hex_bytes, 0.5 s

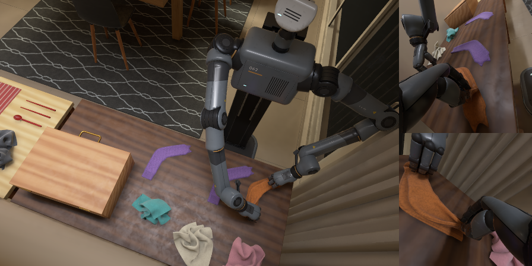R 341 1235 199, 9 99 -5, 93 -10 -35, 0, tips 17 46 120, 25 59 125, 6 57 124, -13 52 121. L 485 1238 364, -1 100 0, 95 1 32, 0, tips 17 -45 120, 24 -58 125, 6 -57 124, -13 -51 121. Base. Camera 2074, 7 89 45, 100 -8 0

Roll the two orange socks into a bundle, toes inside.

7EF8528AC8A780B802FFF8008008008008008008008008008008008007BD8368BA800800800FFF80080080080080080080080E7FA800800800800800800
